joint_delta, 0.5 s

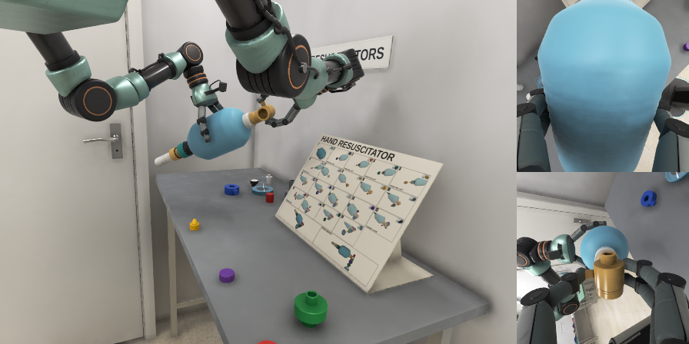R joints 45 -6 53 59 -100 87, 602 23 339, -16 87 -47, 21 -43 -88, 44, tips 0 -29 144, 12 33 146, -12 33 146. L joints 24 4 94 27 -104 22, 568 175 259, 19 -37 -91, -96 -26 -9, 117, tips 0 67 146, 12 -68 147, -12 -68 147. Torso joints 937. Base. Camera -116 -528 396, 76 60 -25, 63 -78 4

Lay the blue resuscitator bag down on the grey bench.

R507524507527478508485t500541480i500464488m500464487 L506486505496496492485t500450500i500541502m500542502 B500500500
